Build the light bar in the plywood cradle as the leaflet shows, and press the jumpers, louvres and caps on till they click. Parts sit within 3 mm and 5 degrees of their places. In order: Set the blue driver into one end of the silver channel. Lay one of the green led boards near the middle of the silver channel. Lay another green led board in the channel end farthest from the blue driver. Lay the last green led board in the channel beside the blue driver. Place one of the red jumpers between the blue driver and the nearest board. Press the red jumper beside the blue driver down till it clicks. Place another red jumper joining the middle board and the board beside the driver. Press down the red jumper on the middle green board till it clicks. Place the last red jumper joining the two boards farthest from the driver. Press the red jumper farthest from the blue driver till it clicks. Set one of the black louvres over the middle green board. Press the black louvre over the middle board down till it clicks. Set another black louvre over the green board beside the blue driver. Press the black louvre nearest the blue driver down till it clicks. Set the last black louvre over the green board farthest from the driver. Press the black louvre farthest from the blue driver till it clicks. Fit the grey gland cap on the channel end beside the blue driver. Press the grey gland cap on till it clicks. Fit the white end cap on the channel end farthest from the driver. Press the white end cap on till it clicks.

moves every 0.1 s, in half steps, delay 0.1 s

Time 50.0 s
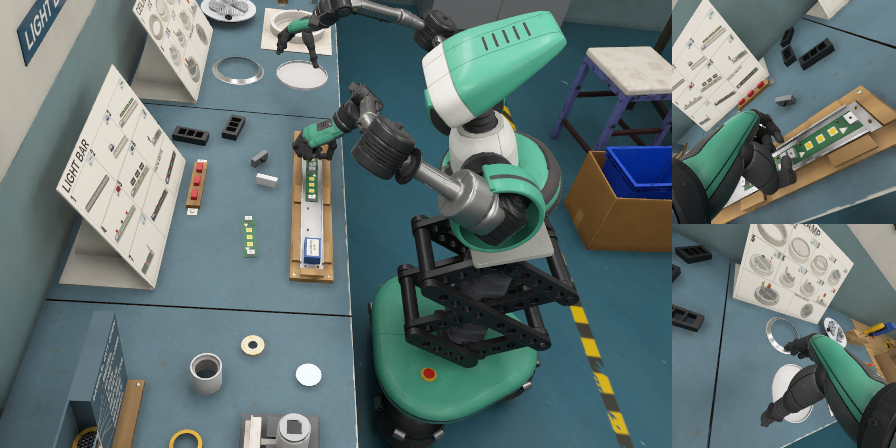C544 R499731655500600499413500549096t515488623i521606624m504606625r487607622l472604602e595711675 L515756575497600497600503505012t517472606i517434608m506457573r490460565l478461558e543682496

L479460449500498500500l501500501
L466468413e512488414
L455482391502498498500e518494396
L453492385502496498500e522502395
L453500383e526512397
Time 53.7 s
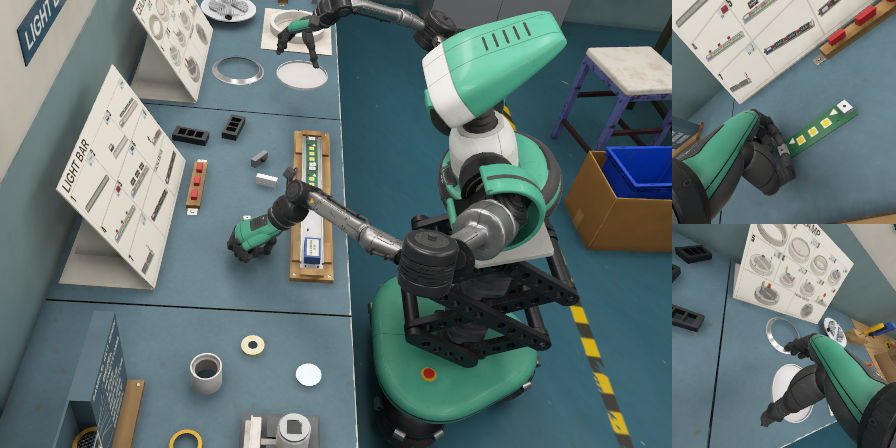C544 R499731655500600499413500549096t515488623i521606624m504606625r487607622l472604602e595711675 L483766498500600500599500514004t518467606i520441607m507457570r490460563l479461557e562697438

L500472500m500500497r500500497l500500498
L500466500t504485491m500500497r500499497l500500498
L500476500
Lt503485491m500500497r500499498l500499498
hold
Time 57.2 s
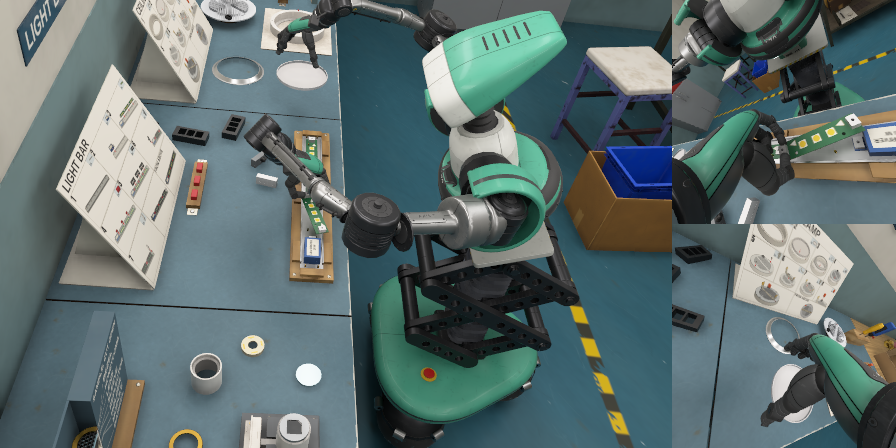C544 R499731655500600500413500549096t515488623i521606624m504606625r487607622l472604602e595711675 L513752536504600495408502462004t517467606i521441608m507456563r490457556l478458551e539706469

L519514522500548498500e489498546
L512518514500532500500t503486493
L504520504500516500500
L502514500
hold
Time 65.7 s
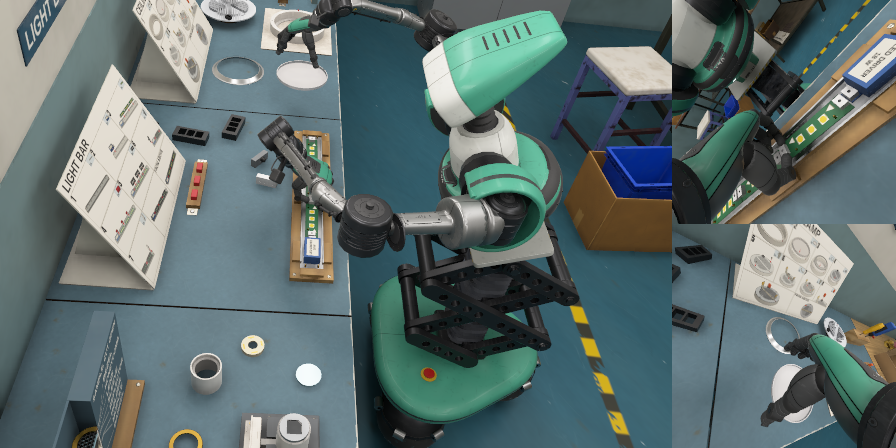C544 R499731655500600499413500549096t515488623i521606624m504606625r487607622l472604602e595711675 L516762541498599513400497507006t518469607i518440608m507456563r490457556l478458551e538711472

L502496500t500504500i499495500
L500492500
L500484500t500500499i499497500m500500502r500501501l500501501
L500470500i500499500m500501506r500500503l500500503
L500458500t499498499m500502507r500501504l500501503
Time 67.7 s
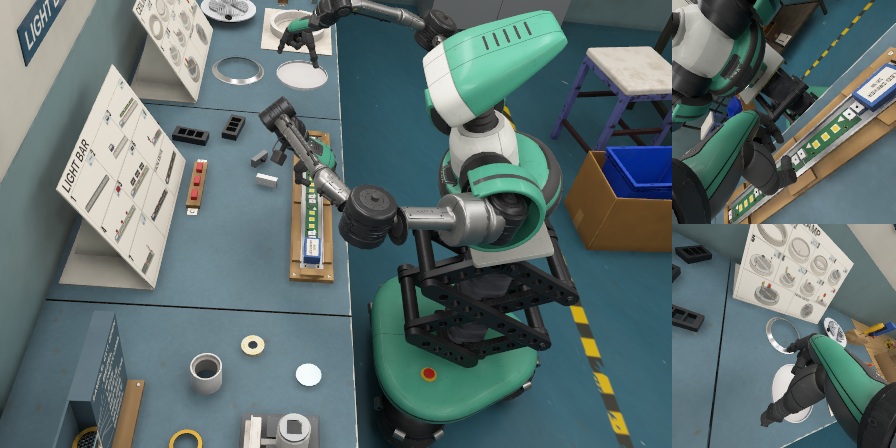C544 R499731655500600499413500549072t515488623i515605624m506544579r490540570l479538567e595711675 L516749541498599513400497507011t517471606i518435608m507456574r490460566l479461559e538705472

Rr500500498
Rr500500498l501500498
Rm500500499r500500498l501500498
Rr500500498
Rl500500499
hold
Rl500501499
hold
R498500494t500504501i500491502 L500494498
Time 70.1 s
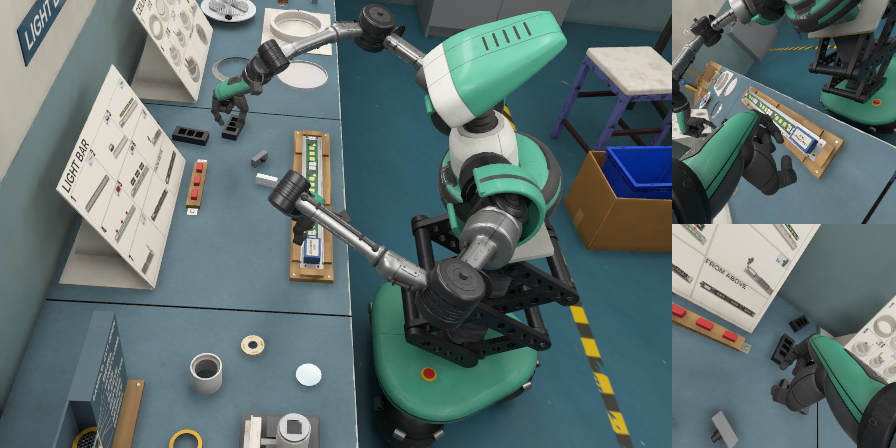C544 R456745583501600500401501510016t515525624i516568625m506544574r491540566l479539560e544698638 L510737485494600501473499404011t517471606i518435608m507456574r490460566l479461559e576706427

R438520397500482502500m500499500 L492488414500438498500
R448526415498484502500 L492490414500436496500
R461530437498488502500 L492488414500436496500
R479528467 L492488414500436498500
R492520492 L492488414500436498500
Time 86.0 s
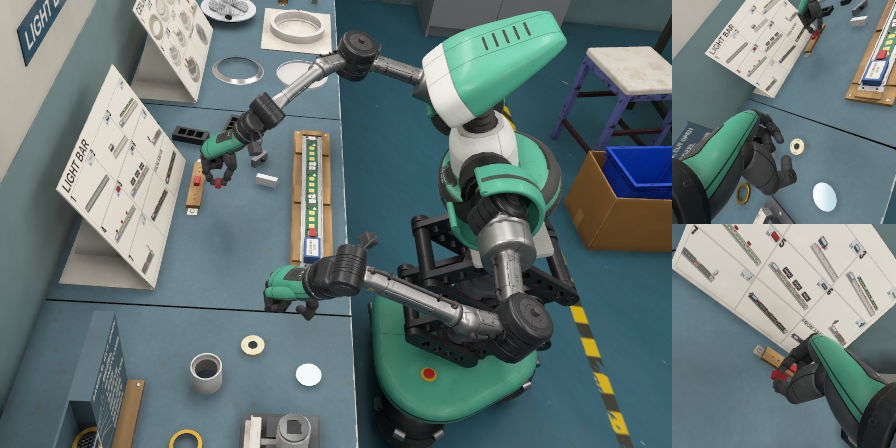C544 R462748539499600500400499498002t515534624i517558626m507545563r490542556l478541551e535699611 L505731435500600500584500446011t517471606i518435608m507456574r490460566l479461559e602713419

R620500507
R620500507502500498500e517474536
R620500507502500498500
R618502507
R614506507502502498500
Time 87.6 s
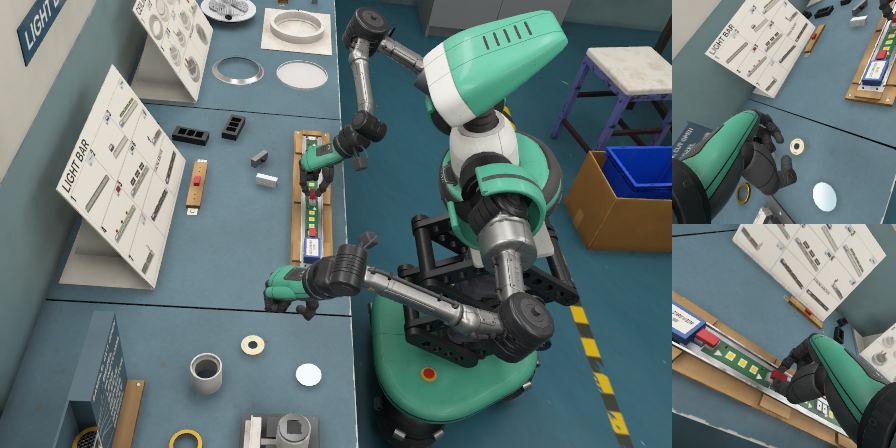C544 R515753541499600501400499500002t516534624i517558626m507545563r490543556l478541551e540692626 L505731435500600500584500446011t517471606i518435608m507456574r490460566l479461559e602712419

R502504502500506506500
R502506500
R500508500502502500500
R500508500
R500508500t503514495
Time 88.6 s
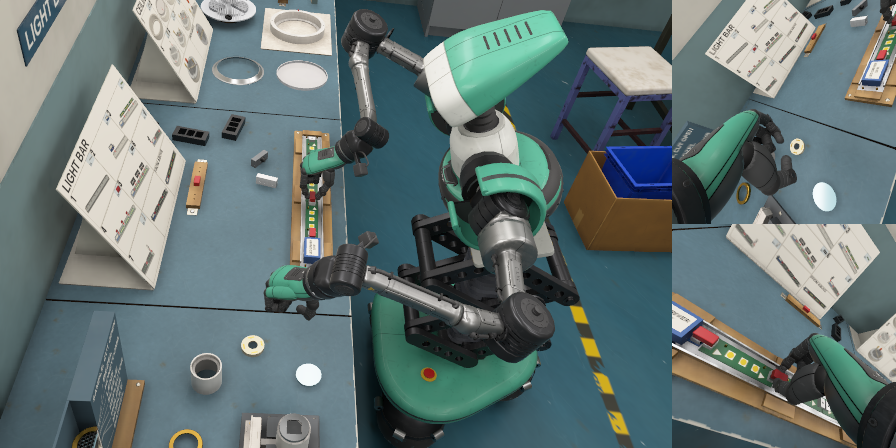C544 R515756542496600502400496504002t516535624i517558626m507545563r490543556l478541551e539693624 L505731435500600500584500446011t517471606i518435608m507456574r490460566l479461559e602712419

R500500500
hold
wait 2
R500500500500496500500
R500500500500492500500
R500500500500492500500
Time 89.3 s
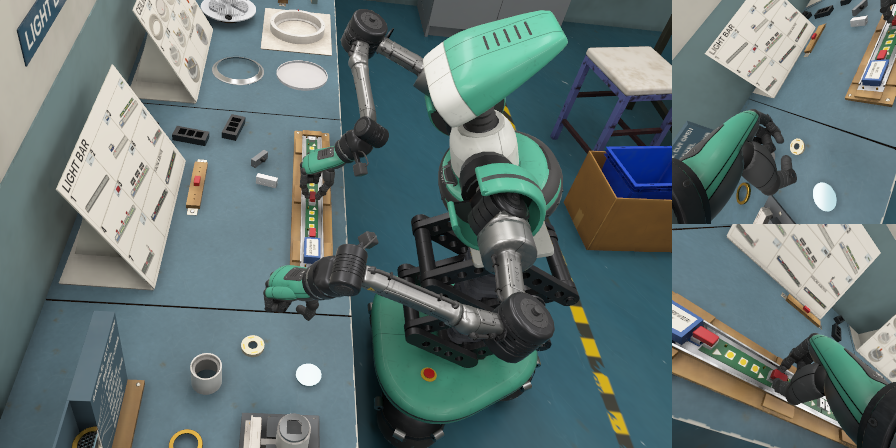C544 R515755542496600502400496503002t517534624i517558626m507545563r490543556l478541551e540693624 L505731435500600500584500446011t517471606i518435608m507456574r490460566l479461559e602712419

hold
hold
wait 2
R500502500t501507498i500492497
Rt499500500i500499500
Rt500499500i500501500
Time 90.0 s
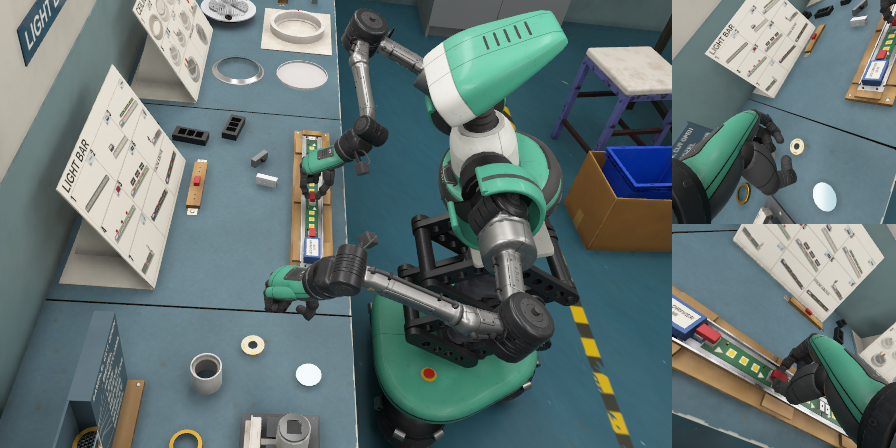C544 R515756542496600502400496499003t517534624i517558626m507545563r490543556l478541551e540693625 L505731435500600500584500446011t517471606i518435608m507456574r490460566l479461559e602712419

R502500500t500499500i500502500
R502498500t500498500i500502500
R500494500t500498500i500503500
R500482500t500495500i500506500m500498503r500498503l500499501
R498470500t500496500i499505499m500499503r500497504l501498505
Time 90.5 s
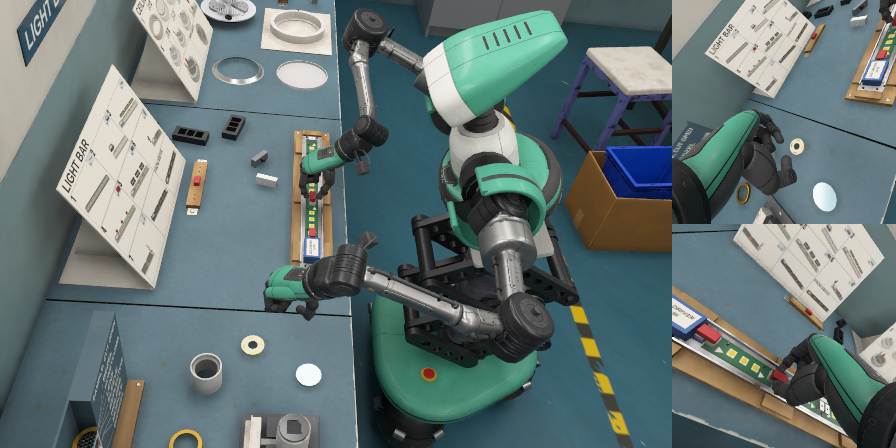C544 R515755542496600502400496499008t516531624i517562626m507545563r490543556l478541551e540693625 L505731435500600500584500446011t517471606i518435608m507456574r490460566l479461559e602712419

R482478500498498496500t499498500m500498507r500498506l500499504
R470494499496496492500m500499507
R474502501i499500500m499500506l500500502
Rm499501504r500500502
Rm500500502r500500502
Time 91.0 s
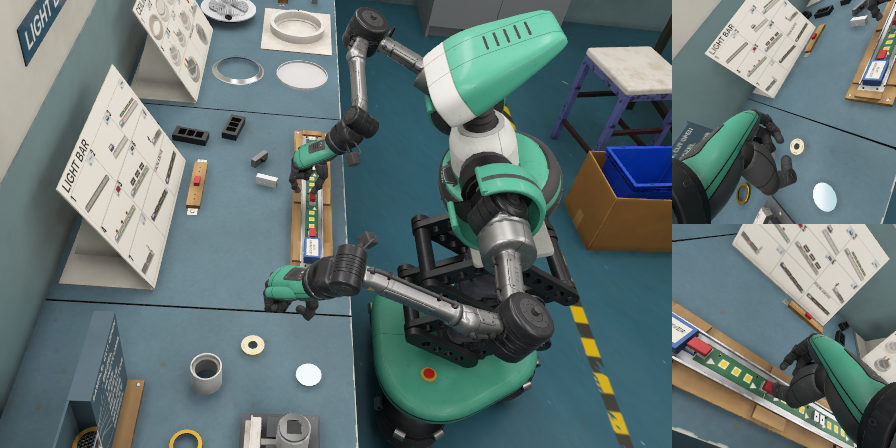C544 R510752542500600500400500498012t515528624i515566625m506543572r490540563l478540556e541693627 L505731435500600500584500446011t517471606i518435608m507456574r490460566l479461559e602712419

Rm500500502r500500502l501500502
Rr500500502
Rr500500502
Rl500500501
hold
Rl500499501
hold
R500504500
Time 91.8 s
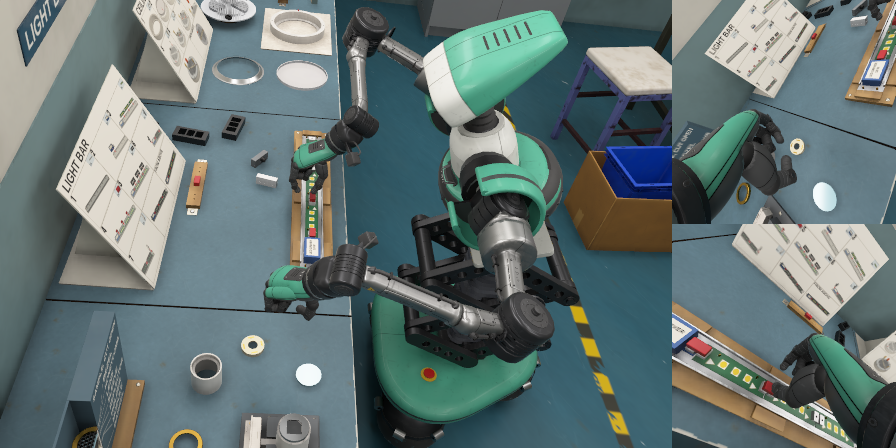C544 R511752541499600500400500498012t515528624i515566625m506543574r490540566l478539559e541693627 L505731435500600500584500446011t517471606i518435608m507456574r490460566l479461559e602712419

R502508500
R502514500
R500516500
R500524500
R500532500500500498500
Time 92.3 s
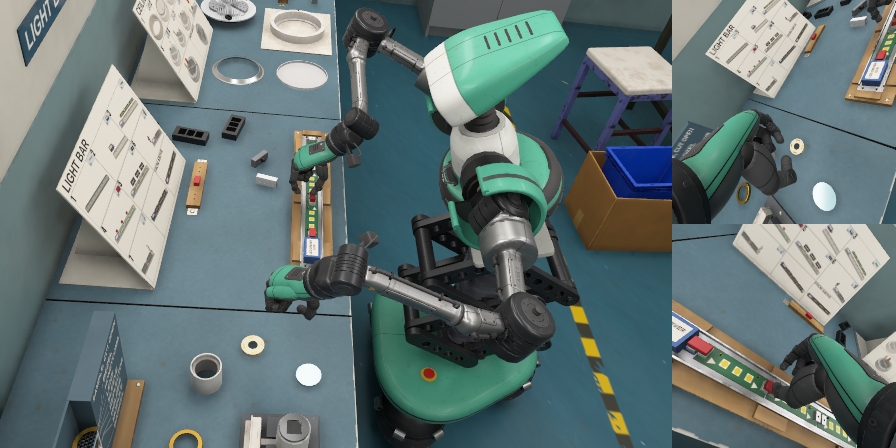C544 R511753541499600500400499497011t515528624i515566625m506543574r490540566l478539560e540693627 L506730435499600500584500446011t517471606i518435608m507456574r490460566l479461559e602712419

R500534502t501499501
hold
R498526502t502497502
R496514502
R496498502t503496502
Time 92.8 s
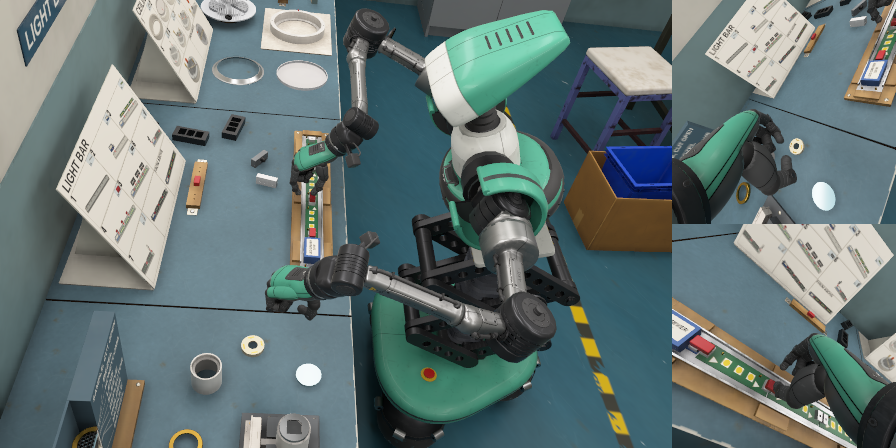C544 R511753541501600499400501497010t514530624i515566625m506543574r490540566l478539560e540694627 L506731435500600500584500446011t517471606i518435608m507456574r490460566l479461559e602712419

R498482502t503496502
R502476500
Rt499500500
R502494500t499502499
hold
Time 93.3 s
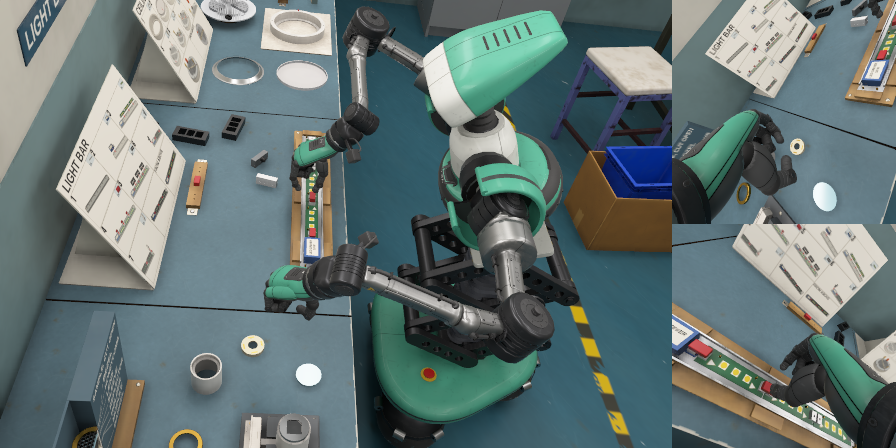C544 R511750541500600500400500497013t516526625i515566625m506543574r490540566l478539560e541693627 L505730435500600500584500446011t517471606i518435608m507456574r490460566l479461559e602712419

hold
R480494504t499498500i500502500
R456490507
R422492512
R398498514
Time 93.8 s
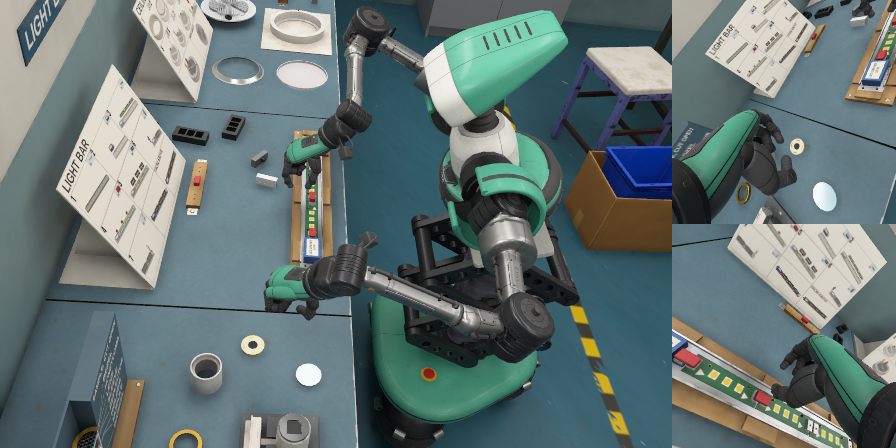C544 R505748542500600500400500497014t515526625i515568625m506543574r490540566l478539560e541693628 L505731435500600500584500446011t517471606i518435608m507456574r490460566l479461559e602712419

R382500517e492510488
R376500517
R374498517
R376500517
R376502517
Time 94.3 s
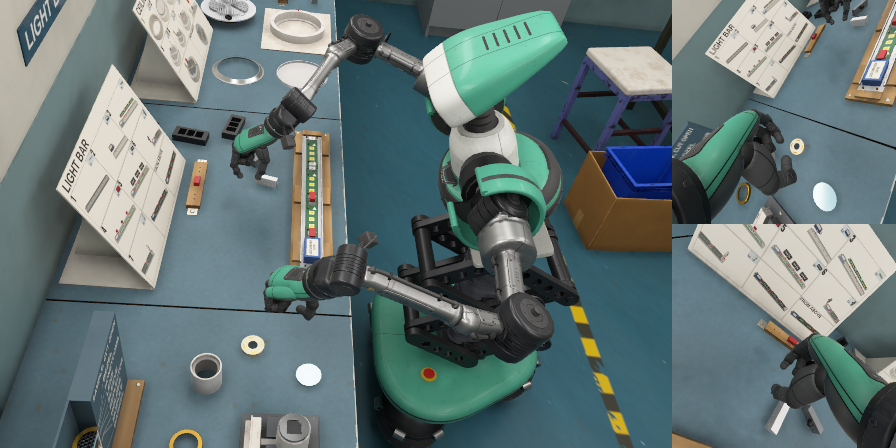C544 R473748547501600500400501497015t515526625i515568625m506543574r490540566l478539560e538696624 L505731435500600500584500446011t517471606i518435608m507456574r490460566l479461559e602712419

R378504517
R394512514
R416520512500502502500
R450524507
R480520502
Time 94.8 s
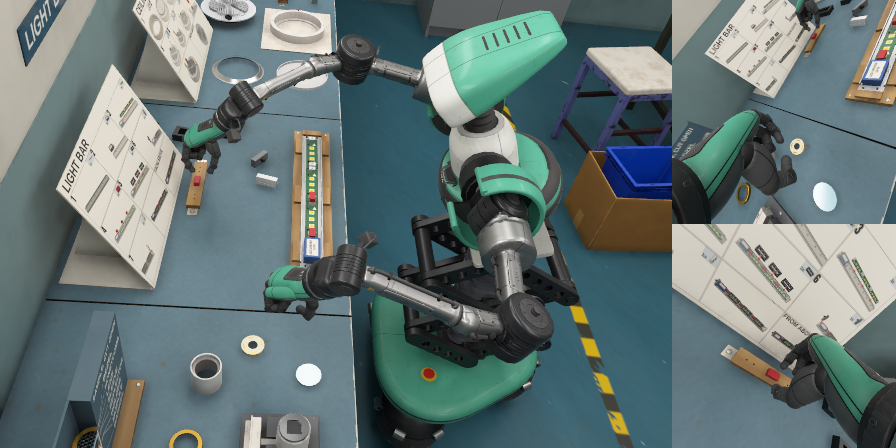C544 R446752551501600500400501498015t515526625i515568625m506543574r490540566l478539560e534704608 L505731435500600500584500446011t517471606i518435608m507456574r490460566l479461559e602712419

R496512498
hold
hold
hold
hold
R502510500
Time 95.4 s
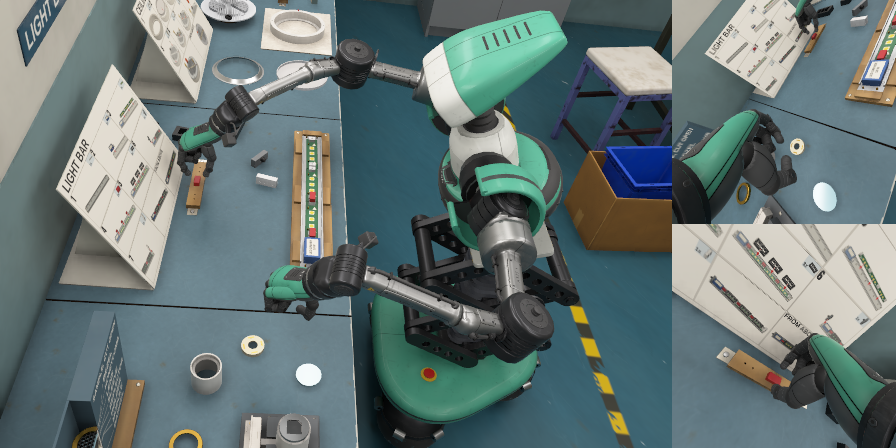C544 R445754551500600500400500498015t515526625i515568625m506543574r490540566l478539560e534705608 L505731435500600500584500446011t517471606i518435608m507456574r490460566l479461559e602712419

R502520500498500502500t500504500i500498500
R502524500t500507500i500495500
R500520500
R500514498t500506500i500495500
Rt500505500i500495500
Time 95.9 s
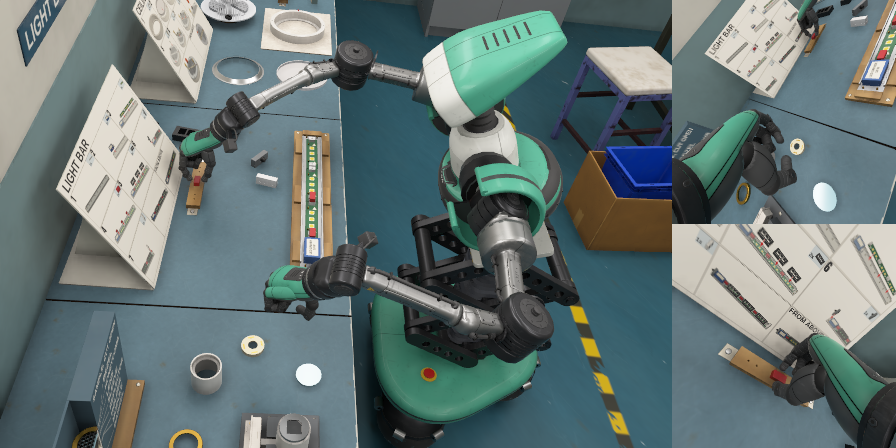C544 R445758551499600500400499498007t515531625i515564625m506543574r490540566l478539560e533707609 L505731435500600500584500446011t517471606i518435608m507456574r490460566l479461559e602712419

R502502500t500505500i500495500
Rt500501500i500498500
R500504500t501506498i501494498m500500499r500500499l501500499
R500504500t501511496i502488496m500500497r500500497l501500497
R502496500i502489496
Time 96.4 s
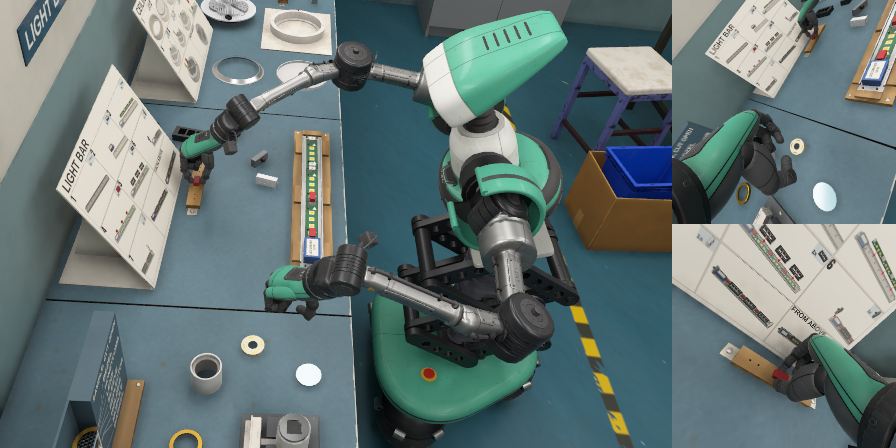C544 R445759550499600499400499498002t515535625i515561626m506543574r490540566l479539560e533707609 L505731435500600500584500446011t517471606i518435608m507456574r490460566l479461559e602712419

R500486502t501509497i501492497m500500497r500500497l501500497
R500472500t501509497i501491497m500500497r500500497l500500497
R500468500t501511497i501490497m500500497
R502478500t502512496i502489496m500500497r500500497l500501498
Rt501513496i502487496m500500497r500501497
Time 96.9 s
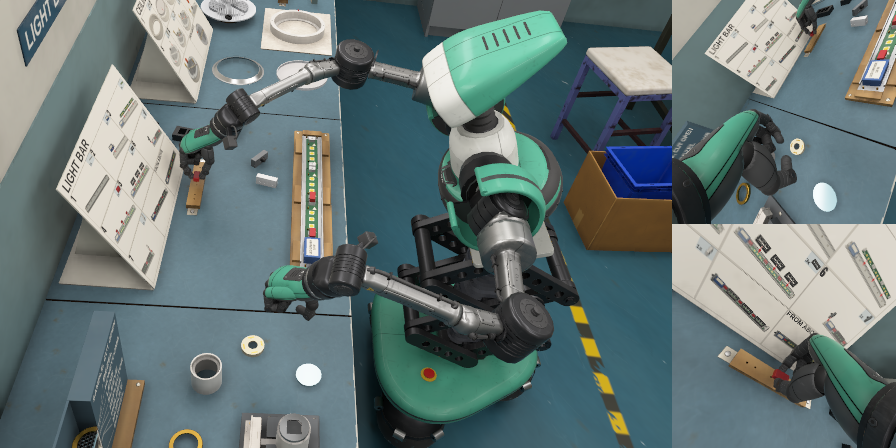C544 R445755550499600499400499498001t515536624i516560625m506544570r490540561l479539555e534705609 L505731435500600500584500446011t517471606i518435608m507456574r490460566l479461559e602712419

Rt501514495i502486495m500500497l501501498
hold
R502496500t502514495m500500497r500501498l500501498
R510482502
R524470509
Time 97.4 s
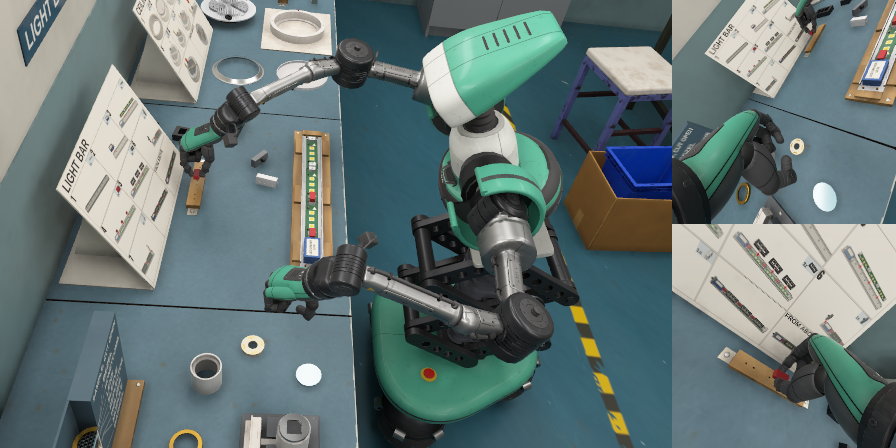C544 R445754550499600500400499498001t515536624i516560625m506544565r490541558l479540552e534705609 L505731435500600500584500446011t517471606i518435608m507456574r490460566l479461559e602712419

R558472519m500501498r500501499l500501499
R589480530500502500500
R609490537
R615496537
R619500537502500498500e540480581
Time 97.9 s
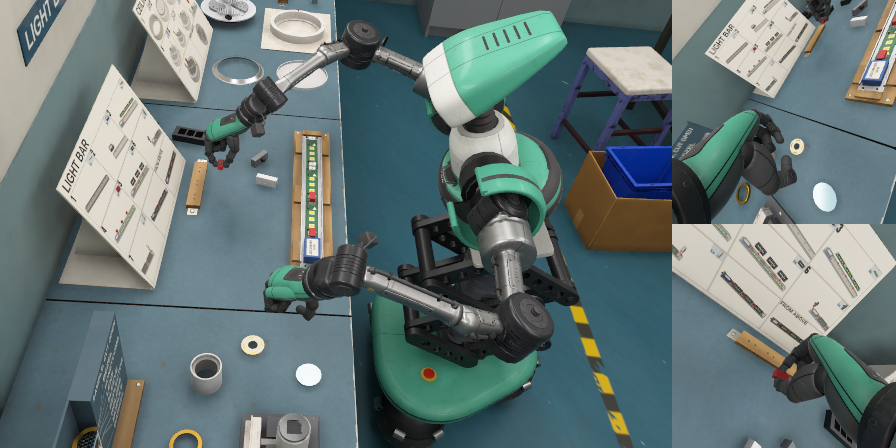C544 R462748556498600499400498499001t515536624i516560625m507545563r490542556l478542551e538699626 L505731435500600500584500446011t517471606i518435608m507456574r490460566l479461559e602712419

R619498537e542480571
R619498537
R619500537
R617502537502502498500
R613506537
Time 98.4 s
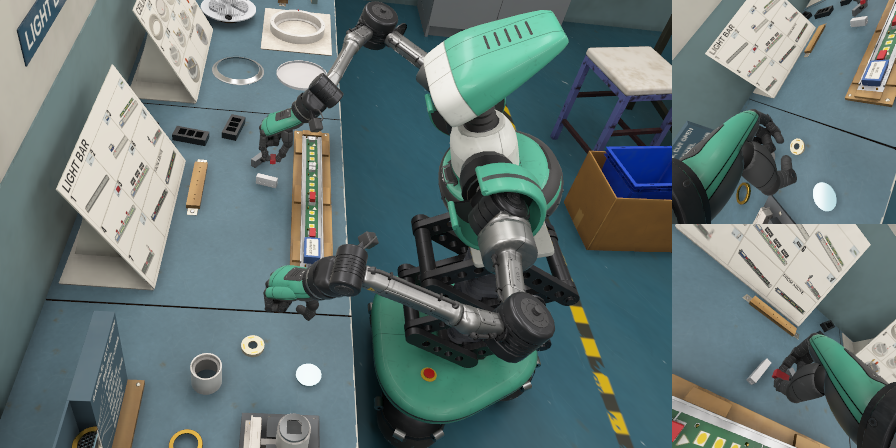C544 R496748566498600500400498499001t515536624i516560625m507545563r490542556l478542551e552696649 L505731435500600500584500446011t517471606i518435608m507456574r490460566l479461559e602712419

R595512530
R574518522
R542522511
R516520504
R502512502e500496498
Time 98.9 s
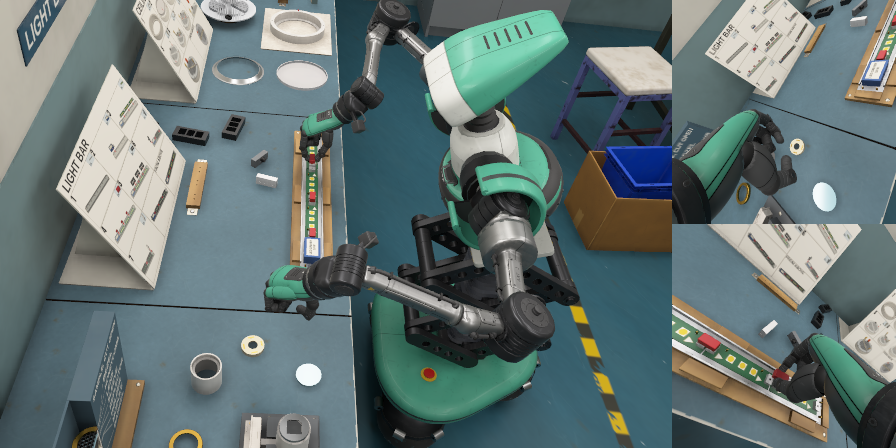C544 R515752572498600501400498500001t515536624i516560625m507545563r490542556l478542551e558698656 L505731435500600500584500446011t517471606i518435608m507456574r490460566l479461559e602712419

hold
R500500500
hold
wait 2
R500498500498500500500
R502498500496500502500
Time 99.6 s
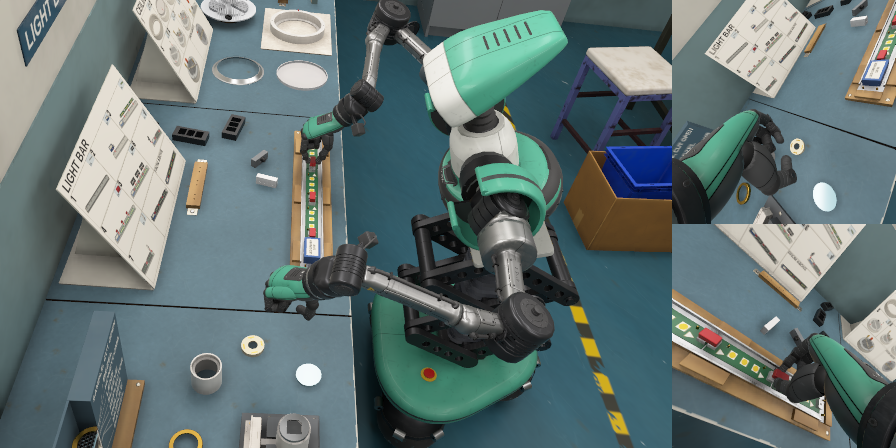C544 R515754572499600501400499500001t515536624i516560625m507545563r490542556l478542551e558698655 L505731435500600500584500446011t517471606i518435608m507456574r490460566l479461559e602712419

R502502502
R502506502
R500508500
R500510500
R500510500
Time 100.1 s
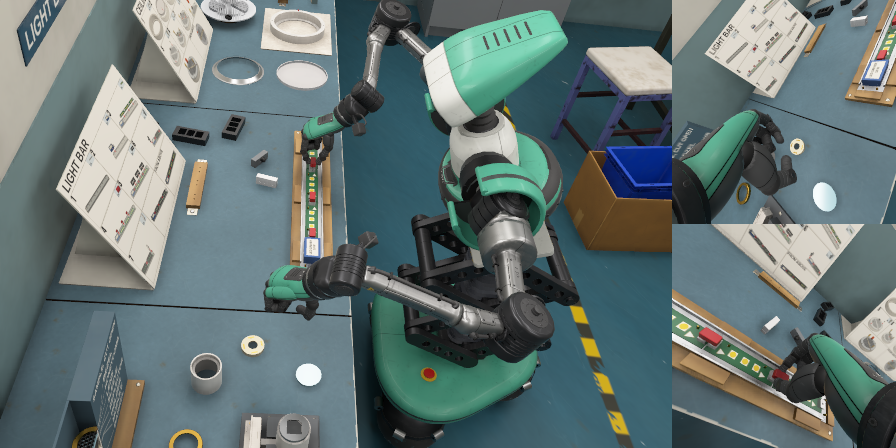C544 R515754572498600499400498500001t515536624i516560625m507545563r490542556l478542551e559699656 L505731435500600500584500446011t517471606i518435608m507456574r490460566l479461559e602712419

R500508500500500502500
R500506500
hold
R500500500
hold
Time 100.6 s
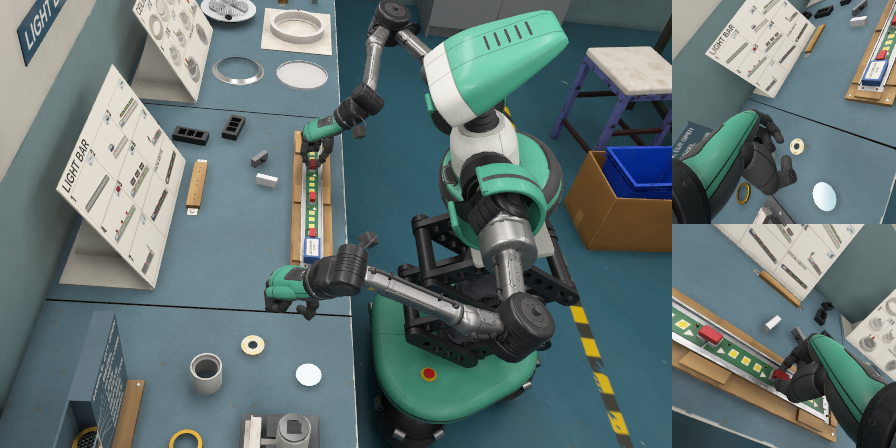C544 R515756572497600499400497500001t515536624i516560625m507545563r490542556l478542551e559700656 L505731435500600500584500446011t517471606i518435608m507456574r490460566l479461559e602712419

R500500500
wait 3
Rt501509498i501492498
R500502500t500501500i500499500
Rt500499500i500501500
R500500500t500499500i500501500
Rt500498500i500502500
R500494500t500498500i500502500
R500480500t501494500i500504500m500499503r500499502l500499502
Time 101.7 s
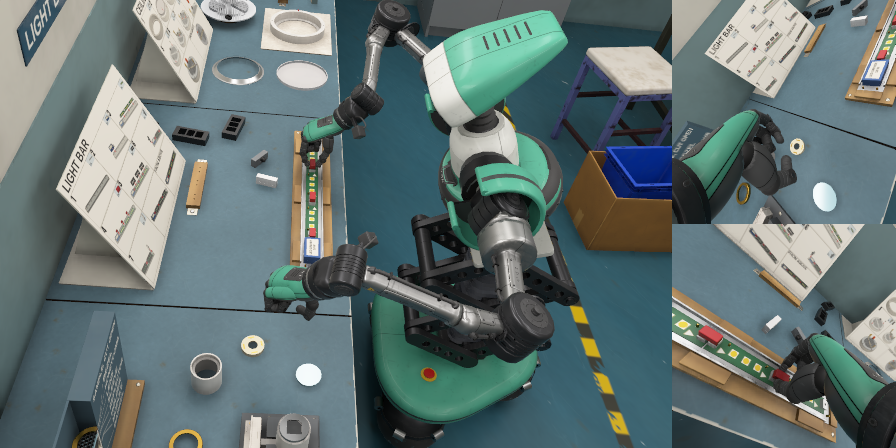C544 R515756572497600499400497500005t515534625i515562626m507545562r490542556l478542551e558700656 L505731435500600500584500446011t517471606i518435608m507456574r490460566l479461559e602712419

R498468500m500499504r500497503l500499503
R490476502500498498500t500496500m500497506r500499506l501497504
R482492502500498496500m500500507r500499504l501499505
R478502501502498496500m500500505r500499503
R478504501502498496500r500500502l500500503
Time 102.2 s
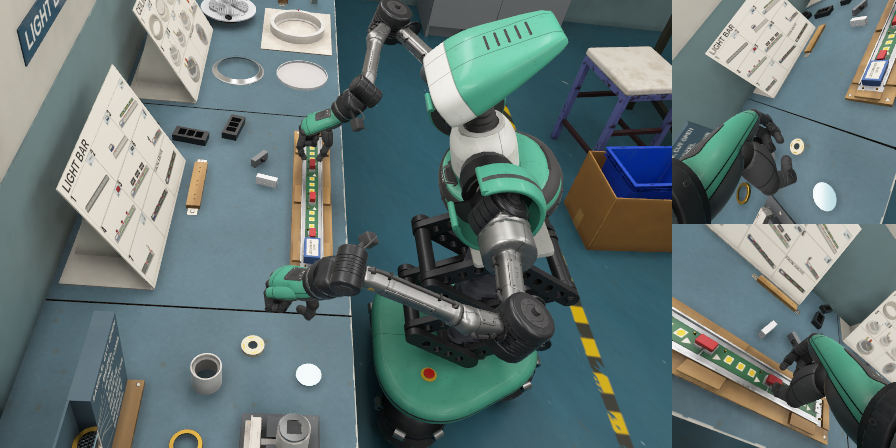C544 R513751572499600499400499499011t515528625i516566626m507542569r490540562l479539555e559698656 L505731435500600500584500446011t517471606i518435608m507456574r490460566l479461559e602712419

R488502502m500500502r500500502
Rm500500502r500500502l500500502
Rm500500502r500500502
Rm500501502l500500501
hold
hold
